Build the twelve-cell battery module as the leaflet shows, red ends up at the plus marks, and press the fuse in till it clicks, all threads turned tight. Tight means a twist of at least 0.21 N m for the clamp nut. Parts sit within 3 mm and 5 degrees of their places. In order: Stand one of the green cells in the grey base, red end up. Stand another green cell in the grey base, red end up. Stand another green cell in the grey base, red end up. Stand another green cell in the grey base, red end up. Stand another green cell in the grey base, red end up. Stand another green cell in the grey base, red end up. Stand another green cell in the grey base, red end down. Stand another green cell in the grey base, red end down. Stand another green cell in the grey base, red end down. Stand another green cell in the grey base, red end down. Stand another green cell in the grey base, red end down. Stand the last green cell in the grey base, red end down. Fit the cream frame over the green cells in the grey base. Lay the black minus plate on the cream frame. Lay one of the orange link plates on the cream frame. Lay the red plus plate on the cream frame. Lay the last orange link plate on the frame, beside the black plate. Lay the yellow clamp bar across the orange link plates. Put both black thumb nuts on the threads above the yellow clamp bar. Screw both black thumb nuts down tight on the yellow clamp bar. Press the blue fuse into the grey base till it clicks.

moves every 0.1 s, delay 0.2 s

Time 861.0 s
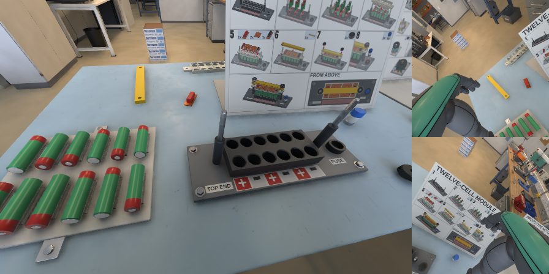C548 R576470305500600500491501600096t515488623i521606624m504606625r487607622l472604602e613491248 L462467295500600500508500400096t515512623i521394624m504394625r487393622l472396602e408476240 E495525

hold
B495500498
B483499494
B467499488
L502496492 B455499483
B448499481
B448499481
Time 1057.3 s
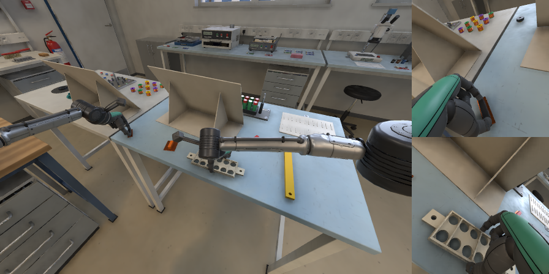C542 R508608334500600500536500593041t515509625i515585625m507545563r490542556l478542551e580544286 L408606380524597510537501407021t515478624i515429625m507455563r490457556l478458551e388541270 E506535

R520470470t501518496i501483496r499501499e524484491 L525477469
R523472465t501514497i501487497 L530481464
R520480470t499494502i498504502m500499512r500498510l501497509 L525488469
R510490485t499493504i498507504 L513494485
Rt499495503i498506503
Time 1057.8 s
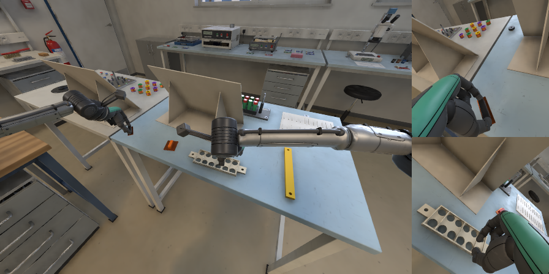C542 R515592323500600501536499593000t516536621i517558622m507545563r490543556l478542551e591536282 L419593368523597511537501407021t515478624i515429625m507455563r490457556l478458551e381537261 E506535

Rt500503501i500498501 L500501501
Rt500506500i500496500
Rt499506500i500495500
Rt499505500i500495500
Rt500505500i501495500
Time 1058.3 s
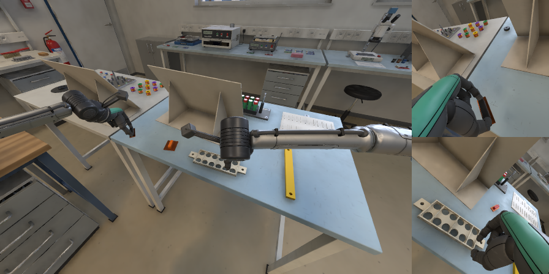C543 R518590319500600500536500593005t515533625i516563626m507543575r490540566l479539560e594535280 L422592364523597510537501407021t515478624i515429625m507455563r490457556l478458551e381537259 E506535

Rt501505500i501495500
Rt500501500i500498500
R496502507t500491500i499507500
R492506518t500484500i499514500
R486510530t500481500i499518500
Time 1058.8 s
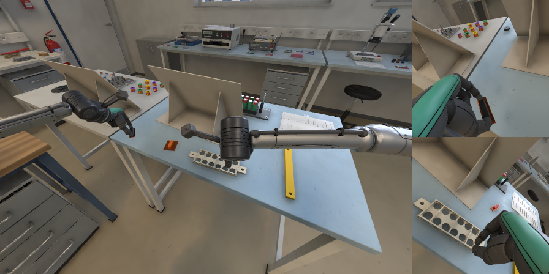C542 R518590319500600500536500593000t515540625i516556626m507544575r490540566l479539560e594536280 L422592364524597510537501407021t515478624i515429625m507455563r490457556l478458551e381537259 E506535

R482513538t500481500i499518500
R485515532t500481500i500518500
R491518519t500482500i500518500e485505506
R496513509t500485500i500514500e492503503
hold
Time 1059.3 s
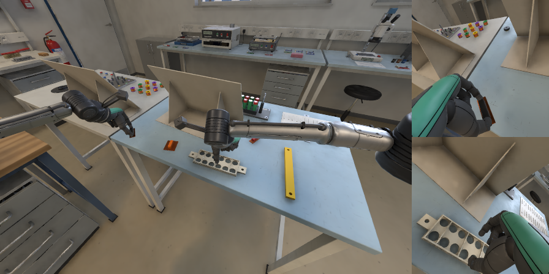C542 R511596334500600499536501593032t515515625i515580626m507544575r490540566l479539560e584539285 L422592364524597510537501407021t515478624i515429625m507455563r490457556l478458551e381537259 E506535

R501500500501501500500
hold
hold
R498509499500499501500
R498518498500498501500
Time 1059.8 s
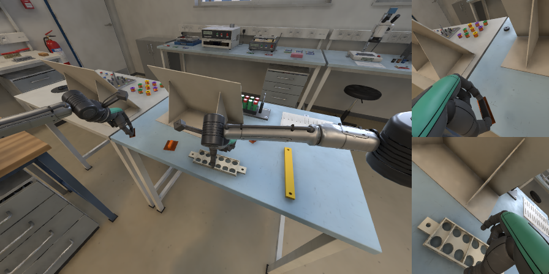C542 R510599336500600500537500593054t515499625i515593626m507544575r490540566l479539560e582540286 L422592364524597510537501407021t515478624i515429625m507455563r490457556l478458551e380537259 E506535

R499520498
R499516500
R499509500
hold
hold
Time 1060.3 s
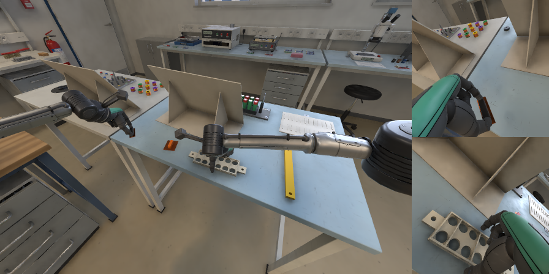C542 R509607336500600500535500594054t515499625i515593626m507544575r490540566l479539560e581544285 L422592364524597510537501407021t515478624i515429625m507455563r490457556l478458551e380537259 E506535

Rt500501500i500499500
Rt500503500i500497500
R501500500
Rt500503500i500497500
Rt500503500i500497500 Lt503480495
hold
Rt500502500i500497500
Rt500503500i500497500
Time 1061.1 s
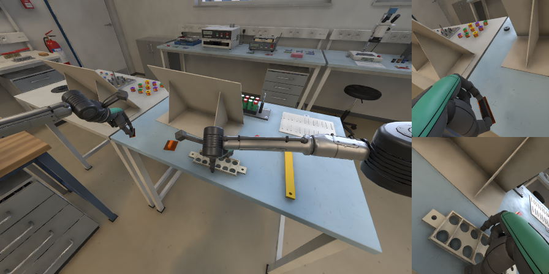C542 R509608336500600500535500594048t515503625i515590626m507544575r490540566l479539560e581544285 L422592364524597510537501407021t515478624i515429625m507455563r490457556l478458551e381537259 E506535

Ri500496500
hold
Rt500503500i500501500
Ri500496500m500500499
Rt500511500i501488500m500500497r500500498l500500498
Rt501518499i502480499r500500497l501500497
Rt501519498i502480498m500500497
Rt501520498i501480498m500500497r500500497l501501497
